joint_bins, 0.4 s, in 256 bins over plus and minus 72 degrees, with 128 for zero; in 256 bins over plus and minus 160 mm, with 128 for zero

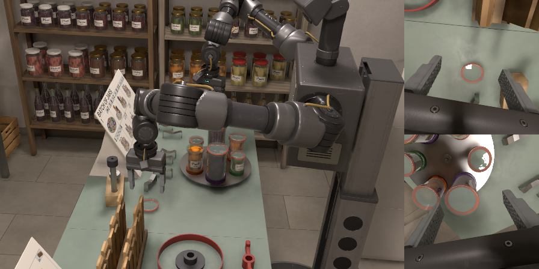R joints 118 32 -111 129 -70 15 -73, 424 -211 237, 0 1 -100, 98 -22 0, 87. L joints 108 26 -122 98 -64 13 70, 543 231 153, -1 0 -100, 100 -1 -1, 84. Torso joints 732. Base. Camera 223 1322 993, 12 -86 -50, -99 -16 4

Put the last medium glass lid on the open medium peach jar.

144 145 109 109 124 138 87 201 112 110 127 109 135 123 130 195 129 128 128 128
